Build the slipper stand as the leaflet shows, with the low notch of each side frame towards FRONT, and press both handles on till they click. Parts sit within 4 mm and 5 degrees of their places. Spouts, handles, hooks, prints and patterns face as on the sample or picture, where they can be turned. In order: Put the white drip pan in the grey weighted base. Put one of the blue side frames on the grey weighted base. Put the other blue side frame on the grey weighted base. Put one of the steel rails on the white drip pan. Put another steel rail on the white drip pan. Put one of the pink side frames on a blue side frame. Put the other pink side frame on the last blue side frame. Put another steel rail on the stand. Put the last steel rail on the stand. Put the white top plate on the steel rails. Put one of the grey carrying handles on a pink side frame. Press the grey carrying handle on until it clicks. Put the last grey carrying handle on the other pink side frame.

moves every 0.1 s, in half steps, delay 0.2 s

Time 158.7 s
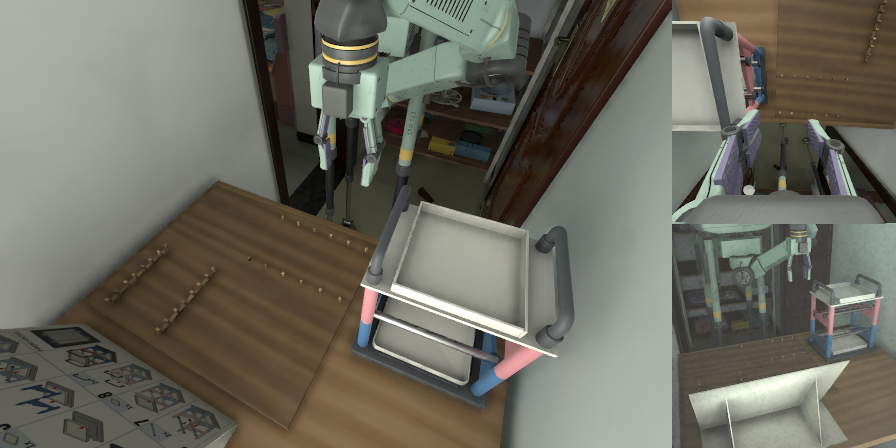C549 R504575343501600500408501538060e568553392

hold
hold
hold
hold
hold
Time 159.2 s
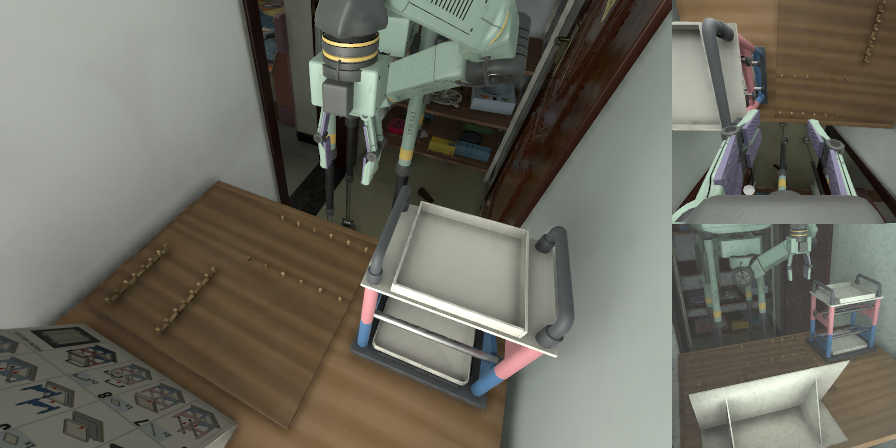C549 R504575343501600500408501538060e568553392

hold
hold
hold
hold
hold
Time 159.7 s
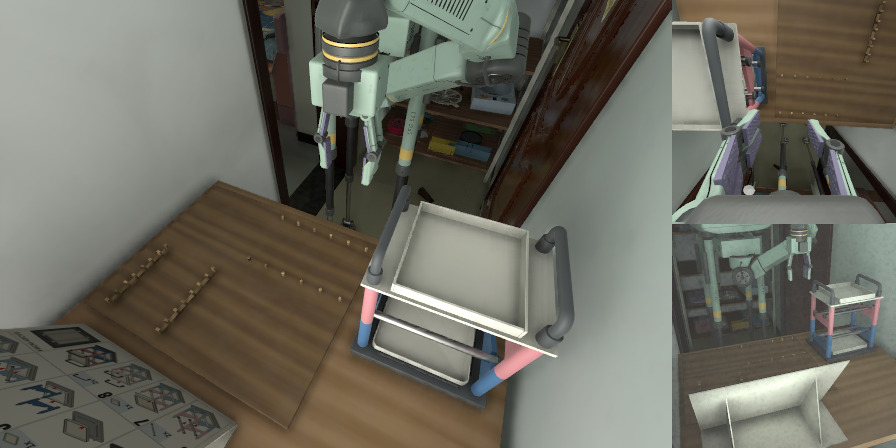C549 R504575343501600500408501538060e568553392

done
